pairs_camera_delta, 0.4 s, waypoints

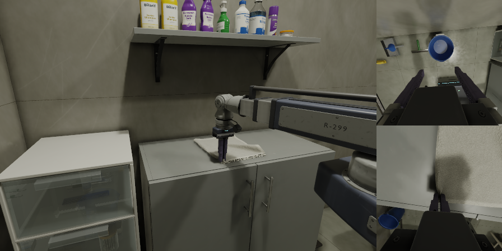R 144 139 848, 1 96 26, 92 -11 37, 5. L -182 398 -79, 1 96 27, -31 -25 92, 80. Camera 1182, 0 -96 -27

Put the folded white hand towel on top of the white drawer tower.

R: position x=+0 y=-12 z=-3 grip=-4 | L: position x=+0 y=-12 z=-3
